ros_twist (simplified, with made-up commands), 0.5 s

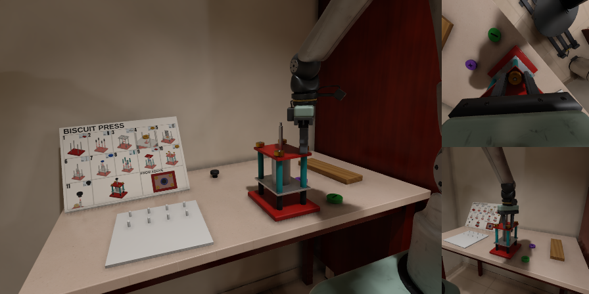R 475 -64 194, 0 -1 -100, -77 64 -1, 36. Base. Camera -114 386 387, 92 -31 -24, -34 -94 -6

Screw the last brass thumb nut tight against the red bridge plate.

twist: {linear: {x: 0.000, y: 0.000, z: 0.001}, angular: {x: 0.00, y: 0.00, z: 1.99}}
gripper: {position: 0.036}
cmd_vel: {linear: {x: 0.000, y: 0.000}, angular: {z: 0.000}}
